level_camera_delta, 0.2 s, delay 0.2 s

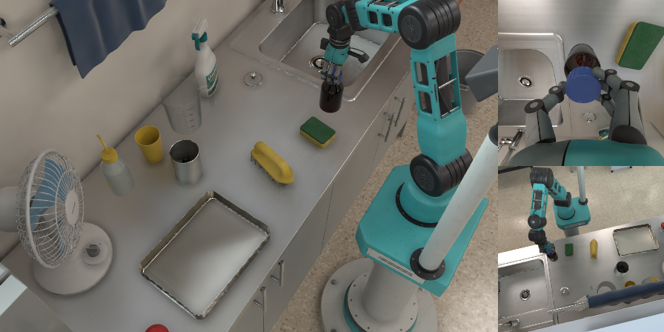R 221 1112 1113, -1 100 0, -50 0 -87, 40, tips 0 -25 121, 19 22 122, 0 30 123, -19 21 122. Camera 1251, -3 82 57, 100 3 0

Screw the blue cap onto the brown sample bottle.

R501508498500591500486t500533484i500484495m500478495r500484495
